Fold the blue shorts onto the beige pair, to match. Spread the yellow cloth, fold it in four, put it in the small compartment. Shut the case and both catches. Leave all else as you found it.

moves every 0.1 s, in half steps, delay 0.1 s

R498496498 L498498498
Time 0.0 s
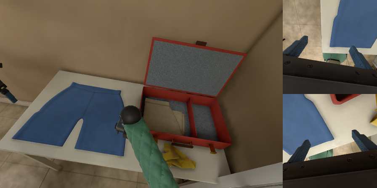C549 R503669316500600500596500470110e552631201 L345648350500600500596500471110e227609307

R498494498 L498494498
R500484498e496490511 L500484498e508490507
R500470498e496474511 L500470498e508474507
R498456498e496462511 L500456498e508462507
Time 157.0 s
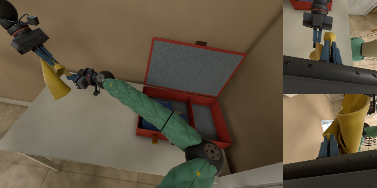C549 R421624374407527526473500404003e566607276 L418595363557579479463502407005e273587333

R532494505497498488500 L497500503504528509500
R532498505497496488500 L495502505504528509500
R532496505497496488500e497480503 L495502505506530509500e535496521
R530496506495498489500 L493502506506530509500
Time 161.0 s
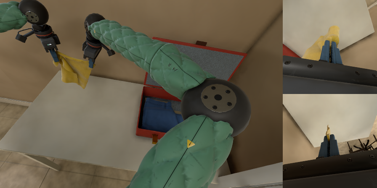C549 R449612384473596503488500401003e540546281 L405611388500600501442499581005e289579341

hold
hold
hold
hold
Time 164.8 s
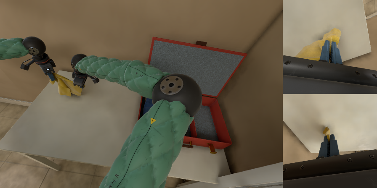C549 R428655384476596517489514402003e529557295 L383652391500600500432500573005e271597333

R528542441508500498500 L522542442500506500500e505518505
R529540438510500498500 L523540438500506500500e505516505
R529536438510500498500e515494486 L525536437500506500500e510516506
R530536440508500498500e515494486 L527538439500508498500e512520508
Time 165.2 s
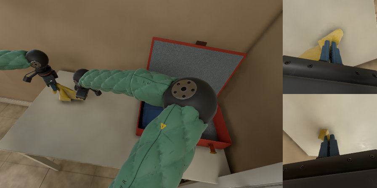C549 R433665371477594524489522403003e535553289 L389662378499600500435499576005e271600333

R528538443508500498500e516498488 L525540439500508498500
R525538445508500498500e527524492 L524538441500506500500
R525540445510500498500e539548493 L524540441500506500500
R524538450510502498500e541550493 L524538443500506500500
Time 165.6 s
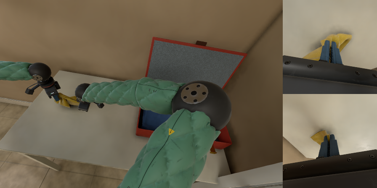C549 R437673361477593528489526404003e539553286 L393670367500600500439500579005e272603334

R522536450510500498500e549562491 L522540442500506500500
R520534451510500498500e547570492 L520540444
R520534453510500500500e541556489 L522538444500504500500
R521532454510500500500 L523536446500506500500
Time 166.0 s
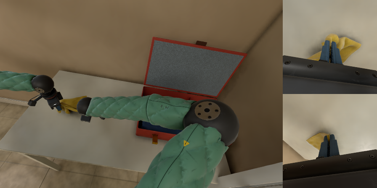C549 R442681351478591535489533406003e549564283 L397679356500600500441499581005e274606335

R520530453510500500500 L523534446
R521526454508500498500 L524528450500504498500
R520524453508500498500 L523526448498504500500
R523520454508500498500e527534484 L524522450500504500500
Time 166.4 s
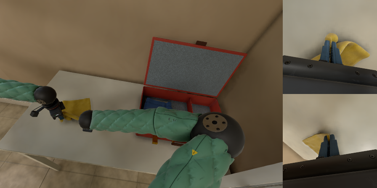C549 R446688341479589541490540409003e558573278 L403687344500600500444500583005e279612338

R522520452 L526520451500504500500
R525518454e537546473 L525516456500504500500
R525516456e546560465 L523514456498504500500
R527514455 L523510456500504500500
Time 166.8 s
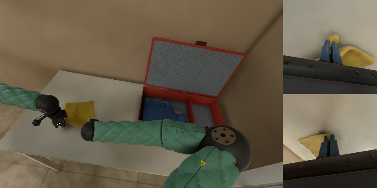C549 R451692333479588543490542410003e564579274 L407691336500600500446500584005e283614340

R523510458 L522508460
R522508458502500500500 L522508462500504500500
R522508462e535536464 L521508465
R521508465e535548462 L518504469
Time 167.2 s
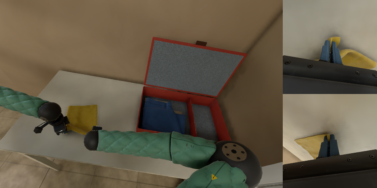C549 R456694323479588543490542410003e574588264 L412694327500600500448500585005e290617344

R512504479e522536477 L512502481
R504500491
hold
hold
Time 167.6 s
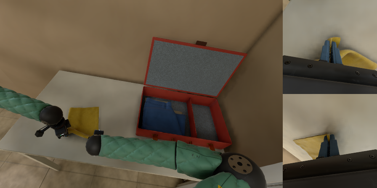C549 R458695321479588543490542410003e577593261 L414694325499600500448500585005e292618345

hold
hold
L498496498
L498496500
L498498500
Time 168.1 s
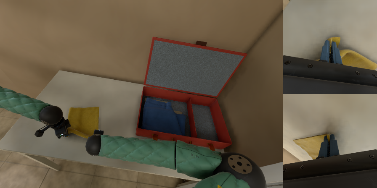C549 R458695321479588543490542410003e577593261 L414694325500600500448500585005e292618345

hold
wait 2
L500498498500500500540
L500498498500500500540
L500496498500502500540
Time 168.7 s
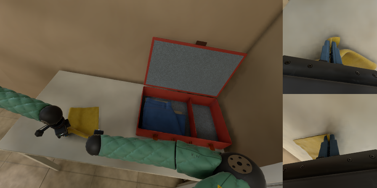C549 R458695321479588543490542410003e577593261 L414694325500600499448500585005e291618344

L500496498500502500533
hold
hold
hold
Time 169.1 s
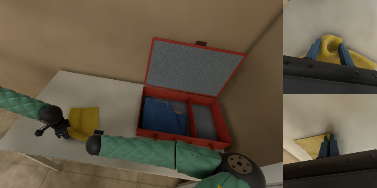C549 R458695321479588543490542410003e577593261 L413694325500600499448500586047e291618344

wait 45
L500484498
L500460498e498480502
L500442498502500500500e497466503
L500438498
L502448502500494500500
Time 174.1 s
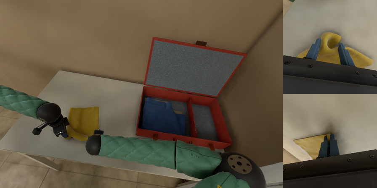C549 R458695321479588543490542410003e577593261 L413688325500600500448500586047e291613345

L504466507500484500500
L508476519500476500500
L515480530500472500500
L519482541500470500500
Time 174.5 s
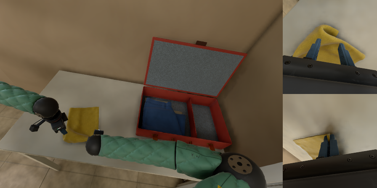C549 R458695321479588543490542410003e577593261 L415679328500600500438500578047e292609345

L523484550500468500500
L529484559500468500500
L532486563500468500500e530496514
L532490563502466500500e536496515
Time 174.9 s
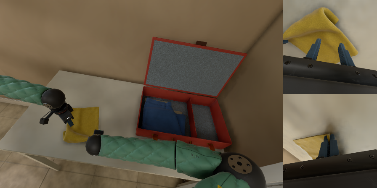C549 R458695321479588543490542410003e577593261 L419677338500600500423500564047e294609346

L529494559502466500500e534500513
L529496555502466500500
L527498549500466500500
L526508543500464500500
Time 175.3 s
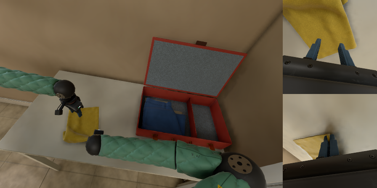C549 R458695321479588543490542410003e577592261 L426676352500600500409500541047e302608349

L527510541502464500500
L525514540502466500500
L525518538502468500500
L526520535502470500500
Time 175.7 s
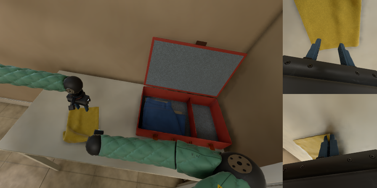C549 R458695321479588543490542410003e577592261 L431678360500600500402500519047e306610351

L526522533500470498500e537514510
L523522528500472498500e535516509
L520522526502476500500e530516508
L517522523502478500500e528520506
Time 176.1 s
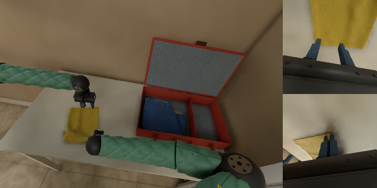C549 R458695321479588543490542410003e577593261 L437683368500600499400500498047e312612353

L516520519500480500500
L511514514500486500500
hold
L500498500
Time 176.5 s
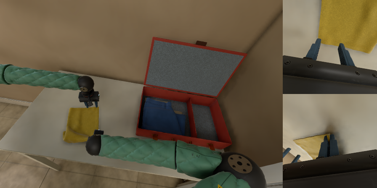C549 R458695321479588543490542410003e577593261 L440688372500600500401500483047e317615354

hold
hold
L498508500
L497518503
L497528503500498500500
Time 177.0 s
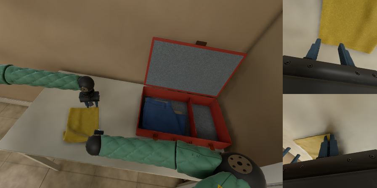C549 R458695321479588543490542410003e577593261 L440689373500600500401500484047e317616354

L497530505
L497528503
L497520503
L498512500
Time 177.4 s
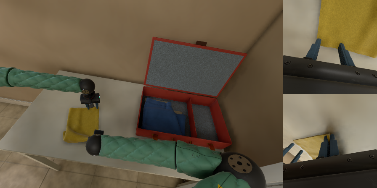C549 R458695321479588543490542410003e577593261 L440695374500600500402500483047e317619353

L498502500
hold
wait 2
L500500498
L500502498
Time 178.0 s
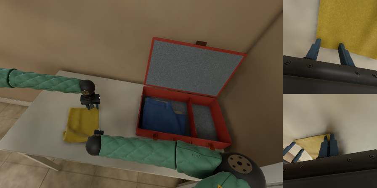C549 R458695321479588543490542410003e577593261 L440697374500600500402500483047e317620353

L500504498
L500504498
L498504498
L498504498
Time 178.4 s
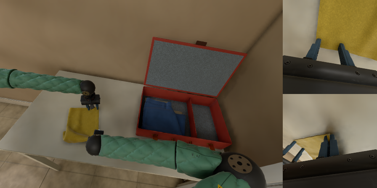C549 R458695321479588543490542410003e577593261 L440698374500600500402500483047e317621353

L500504498
L500504498
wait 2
L498502498500500500497
hold
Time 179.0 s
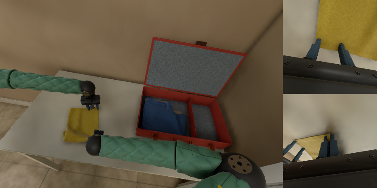C549 R458695321479588543490542410003e577593261 L440699374500600500402500483047e317621353

L500504498
L500504498500500500497
hold
L498502498500500500497
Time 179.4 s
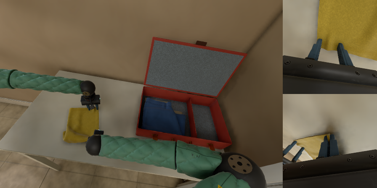C549 R458695321479588543490542410003e577593261 L440699374500600500402500483041e317621353

hold
L497502497500500500497
hold
L498504498500500500497
